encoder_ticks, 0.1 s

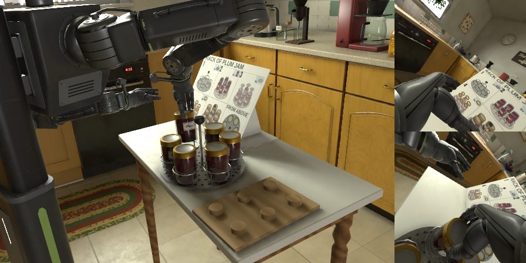R joints 104 44 -126 132 51 -50 58, 395 -102 157, -7 -16 -98, 72 68 -17, 60, tips 11 6 105, 17 77 106, 4 79 106, -10 75 102, -23 73 92. L joints -2 30 -46 126 -53 -57 155, 458 85 174, 78 -60 -17, -61 -80 2, 81, tips 13 10 103, 18 -89 104, 3 -89 105, -10 -90 102, -23 -87 86. Torso joints 729. Base. Camera -354 -848 532, 68 62 -39, 65 -75 -7
3230,2548,619,3552,2633,1485,2713,60,11,6,105,17,77,106,4,79,106,-10,75,102,-23,73,92,2023,2388,1530,3483,1443,1395,3816,81,13,10,103,18,-89,104,3,-89,105,-10,-90,102,-23,-87,86,729,0,0,2048

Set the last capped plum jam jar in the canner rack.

3220,2551,620,3552,2623,1484,2710,44,13,44,96,16,56,104,5,65,104,-10,69,102,-24,74,92,2023,2387,1530,3485,1442,1394,3814,81,13,11,103,18,-89,104,3,-89,105,-10,-89,102,-23,-89,85,729,0,0,2048
